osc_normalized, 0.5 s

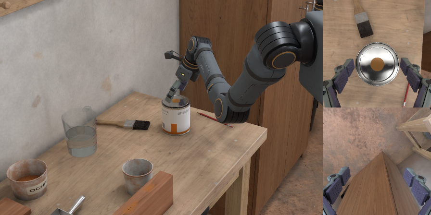R 641 -216 260, 0 0 -100, 0 100 0, 106. L 600 363 148, 27 32 -91, 77 -64 0, 94. Camera -1115 767 1062, 86 -18 -48, -21 -98 -2

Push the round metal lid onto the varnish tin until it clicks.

[0.000, 0.000, 0.000, 0.000, 0.000, 0.000, -1.00, 0.001, 0.001, -0.082, 0.000, 0.000, 0.000, 0.78]
